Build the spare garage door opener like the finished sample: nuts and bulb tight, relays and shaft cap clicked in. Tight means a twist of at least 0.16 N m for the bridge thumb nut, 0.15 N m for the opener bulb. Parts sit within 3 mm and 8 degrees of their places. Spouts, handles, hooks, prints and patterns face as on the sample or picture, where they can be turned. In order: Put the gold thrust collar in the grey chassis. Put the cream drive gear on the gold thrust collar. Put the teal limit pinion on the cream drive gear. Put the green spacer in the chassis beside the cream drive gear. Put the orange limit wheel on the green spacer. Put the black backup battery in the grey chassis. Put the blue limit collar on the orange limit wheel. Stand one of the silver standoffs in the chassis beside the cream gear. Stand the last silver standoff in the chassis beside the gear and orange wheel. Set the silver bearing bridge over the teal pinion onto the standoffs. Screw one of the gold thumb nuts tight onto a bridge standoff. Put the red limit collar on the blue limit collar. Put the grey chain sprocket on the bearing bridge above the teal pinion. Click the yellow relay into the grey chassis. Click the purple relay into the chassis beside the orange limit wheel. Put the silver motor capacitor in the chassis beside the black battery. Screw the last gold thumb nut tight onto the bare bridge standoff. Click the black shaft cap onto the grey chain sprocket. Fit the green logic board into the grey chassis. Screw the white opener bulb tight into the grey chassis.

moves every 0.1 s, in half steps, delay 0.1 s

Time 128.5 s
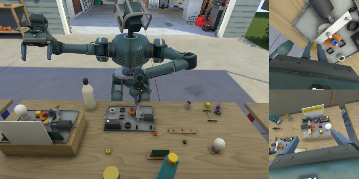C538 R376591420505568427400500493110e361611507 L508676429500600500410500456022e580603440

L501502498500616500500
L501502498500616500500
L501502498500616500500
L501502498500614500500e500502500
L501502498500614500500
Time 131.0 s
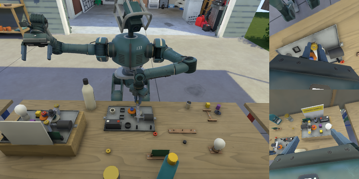C538 R377591420505568427400500493110e361611508 L508676429500600500573500431022e581609439

L501502498500548500500
L501502498500522500500
hold
hold
L500500497500500500510
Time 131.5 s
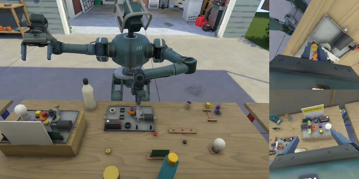C538 R376591420505568427400500493110e361611508 L508676429500600500539500408022e581610439

L500500497500492500509
L500498500500456500500
L500498500498414499500e497490500
L500498500497394500500
L500500500499390502500
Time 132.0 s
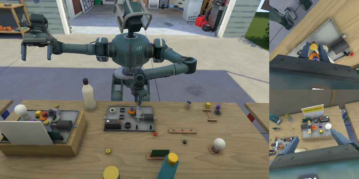C538 R377591420505568427400500493110e361611507 L508676429500600500566500425031e581609439

L502500501502390501500
L500500500500390500500
L500500500500390500500e497490500
L500500500500390500500
L500500500500390500500
